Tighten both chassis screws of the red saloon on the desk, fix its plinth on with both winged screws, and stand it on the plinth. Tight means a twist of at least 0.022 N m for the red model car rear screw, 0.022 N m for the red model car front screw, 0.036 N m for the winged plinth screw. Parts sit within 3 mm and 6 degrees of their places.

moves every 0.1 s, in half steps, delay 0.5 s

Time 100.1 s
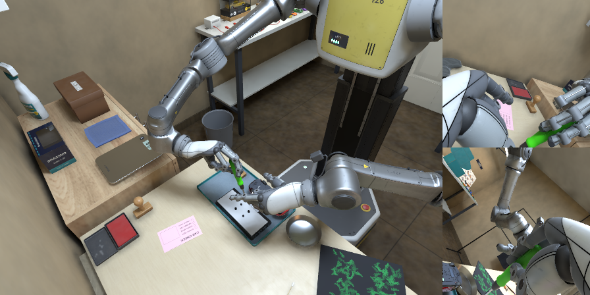C544 R491648378553570452578438495002t521561623i527579638m505579639r489543571e478604475 L505647366444543571578500562074t509510633i516388634m507453581r489456571e641635349

L482510526t502491495i500510492
L486510523498498500500t502490492i500510490
L489508518t502490490i500509492
L492506514t502490493i500509496
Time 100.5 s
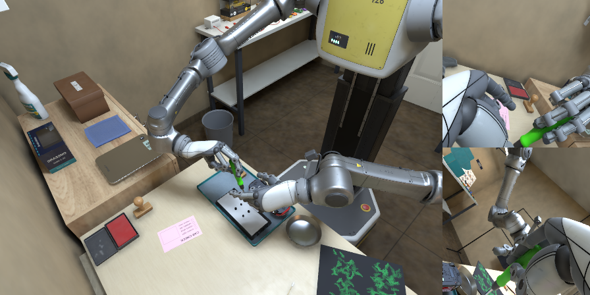C544 R491648378553570452578438495002t521561623i527579638m505579639r489543571e478604475 L502649369443542571578501562058t510501634i516401636m507453581r489456571e639638352

Lt502490496i501510499
Li501505500
L500498502t501495500i501505500
Lt500496500i500503500
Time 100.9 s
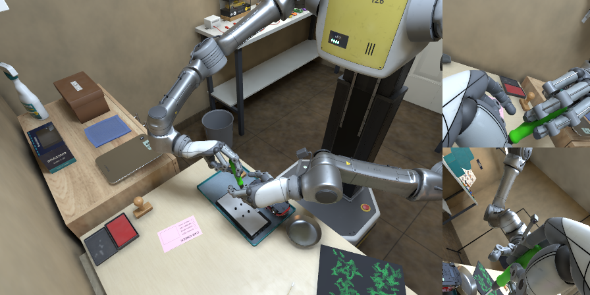C544 R491648378553570452578438495002t521561623i527579638m505579639r489543571e478604475 L497652375442542570578502563035t513486628i516416626m507453581r489456571e634643359

Lt501496500
Lt501496500
Lt500498499i501504499m500500499
Lt500499500i500502500
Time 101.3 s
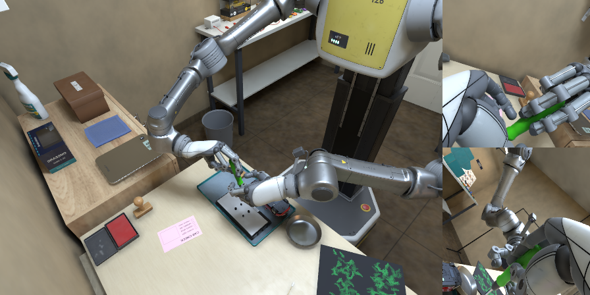C544 R491648378553570452578437495002t521561623i527579638m505579639r489543571e478604475 L497653376442542570578502563021t515476622i517425624m507453581r489456571e634644359

Lt501496500i501505500
Li501505500
Lt501495500i501505500m500500501
Lt501495500i500505500
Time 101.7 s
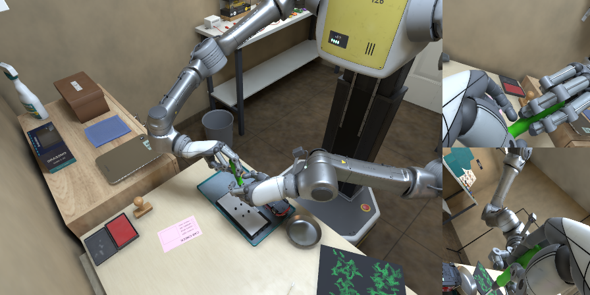C544 R491648378553570452578437495002t521561623i527579638m505579639r489543571e478604475 L496653376442542570578502563014t516471622i518428624m507453581r489456571e633644360

Lt500499500i500501499
Lt500496498i500506497m500500499r500500499
Lt501491497i502510495m500500496r500500497
Lt501489496i502512494
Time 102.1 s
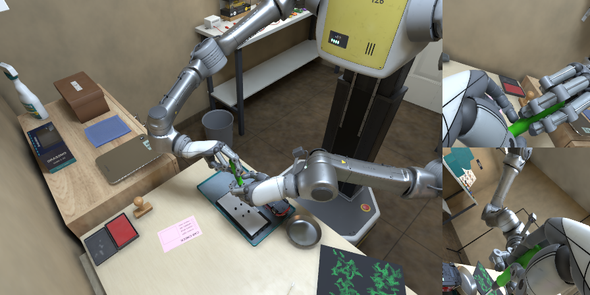C544 R491648378553570452578437495002t521561623i527579638m505579639r489543571e478604475 L496653376442542570578502563009t517468622i519433624m507453580r489456571e633644360

Lt501489497i502511495m500500496r500500497
Lt501489497i502512495m500500497r500500497
Lt500489497m500500497r500500497
Lt500489497m500500497r500499497
Lt500489497m500500497r500499497
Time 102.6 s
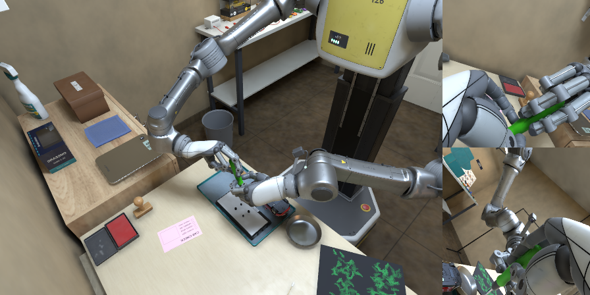C544 R491648378553570452578437495002t521561623i527579638m505579639r489543571e478604475 L496653376442542570578502563005t517465622i519435623m507453577r489456568e633644360

Lt500489497m500500497r500499497
Lt500489496m500500497r500499497
Lt500489496m500500497
L502496502t500489496m500499498r500499498
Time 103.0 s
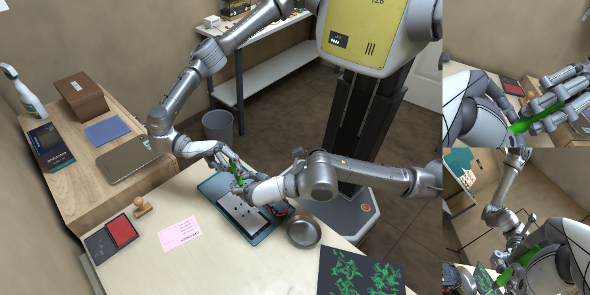C544 R491648378553570452578437495002t521561623i527579638m505579639r489543571e478604475 L496653376442542570578502563005t517465622i519435624m507453573r489456565e633644360

Lt500489497m500499498
Lt500489497m500499499
Lt500489497
Lt500489496
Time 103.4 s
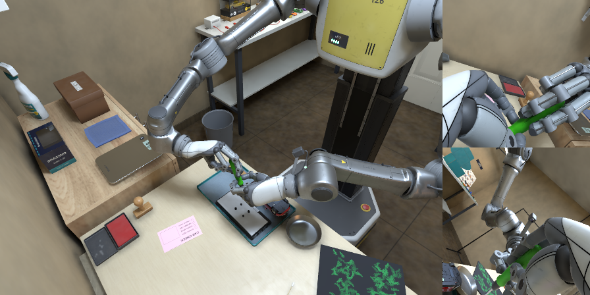C544 R491648378553570452578437495002t521561623i527579638m505579639r489543571e478604475 L496653376442542570578502563005t517465622i518435624m507453569r489454561e633644360

Rt498489502i501509500m500511500 Lt500489496
Rt496477505i499512499m500510499 Lt500489496
Rt495475507i498511499m500509498 Lt500489496
Rt495471506i498507498m501507498 Lt500489497
Rt497482505i499500499m501502499 Lt500489497
Rt498490504i499498499m501500499 Lt500489497
Rt499496503m501498499 Lt500489496
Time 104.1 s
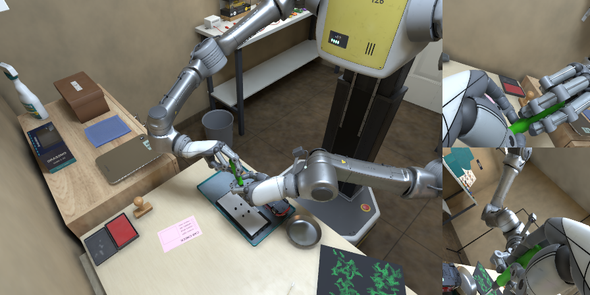C544 R491648378553570452578437495007t521559623i528582638m505582639r489543571e478604475 L496653376442542570578502563005t517465622i518435624m507452568r489454560e633644360

Ri500498500 Lt500489496
Ri500499500 L502498502t500489496i502511495
Lt500489496
Lt500489496
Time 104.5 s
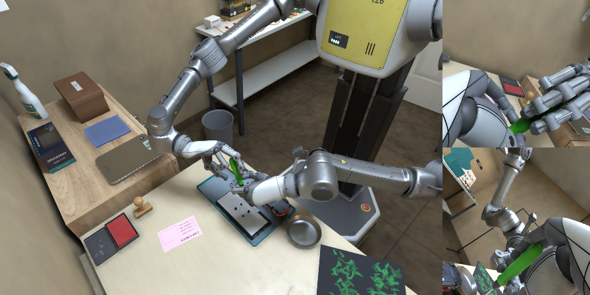C544 R491648378553570452578437495046t515528631i526591636m506591637r489543571e478604475 L496652376442542570578502563005t517465622i519435624m507452568r489454560e634644360

Lt500489496
Lt500489496
R501486506 Lt500489496
R498466513 Lt500489496
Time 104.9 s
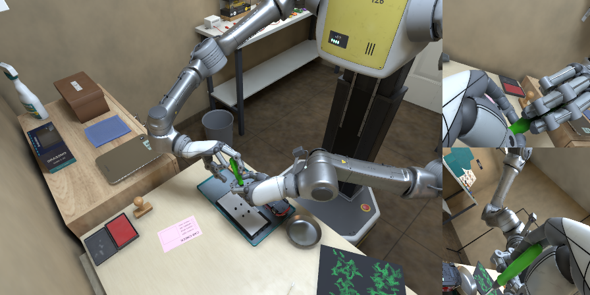C544 R491648378553570452578437495048t514524634i525588636m507589636r489543571e478604475 L496653376442542570578502563005t517465622i519436623m507452568r489454560e634644360

R492444524 Lt500489496
R483426532502502502500e473464540 Lt500489496
R477438543513520502500e465462574 Lt500489496
R475476551529544503500e467464616 Lt500489496
R480516559540562505500e472460633 Lt500489496
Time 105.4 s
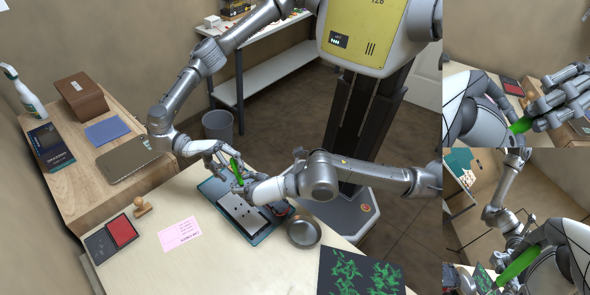C544 R490646379553570452578438495048t514524634i525588636m507589636r489543571e477603477 L497653376442542570578502563005t517465622i519436623m507452568r489454560e634644360

R482536556544570506500e478444622 Lt500489496
R485544550544570506500e483428593 L498502498495500497500t500489496
R486544543542568506500e482406556 L489508494488500490500t499489496
R487538537538560505500e483394530 L482512491485500486500t499489496
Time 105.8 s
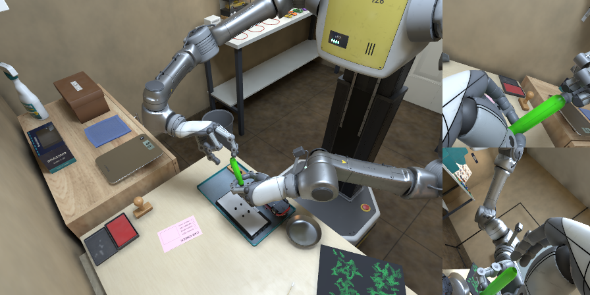C544 R485636387544576452577441477048t514524634i525588636m507589636r489543571e470596494 L497653376442542570578502563005t517465622i519436623m507452568r489454560e634644360

R491528528527544505500e488416502 L482512493485500486500t499489496
R493518520517530505500e492430491 L487510494486498488500t499489496
R493514516515526505500e493430473 L489506496486498490500t499488496e474490491
R501512516514522501500e498468488 L489508496488500490500t499488496e473488489
